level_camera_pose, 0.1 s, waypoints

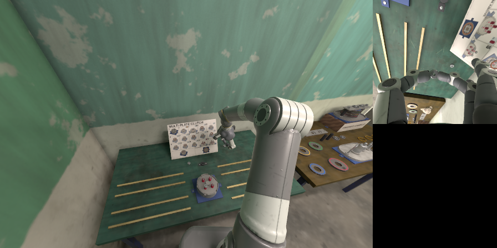R 285 689 627, 19 98 10, -41 -1 91, 14, tips 0 -22 158, 30 95 176, 0 16 161, -30 95 177. Base. Camera 864, 0 63 78, 100 0 0
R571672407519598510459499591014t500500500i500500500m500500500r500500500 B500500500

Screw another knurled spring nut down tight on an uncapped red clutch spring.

R560676393523597498420520557000t500504498i500501499m500493496r500501499
